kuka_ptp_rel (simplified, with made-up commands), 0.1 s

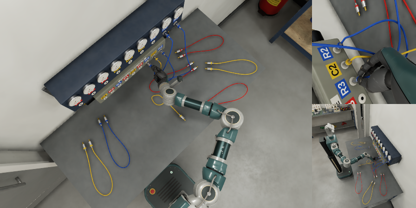R joints 87 71 -101 95 -153 48 40, 679 -442 167, 100 -1 0, -1 -55 -84, 0, tips 15 40 124, 21 54 125, 4 55 124, -10 41 66, -22 39 59. Torso joints 681. Base. Camera 323 -124 1322, 16 -15 -97, -69 -72 0

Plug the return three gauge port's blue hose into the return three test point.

PTP_REL {A1 0.09, A2 -0.39, A3 0.08, A4 -0.60, A5 0.35, A6 -0.13, A7 -0.34}
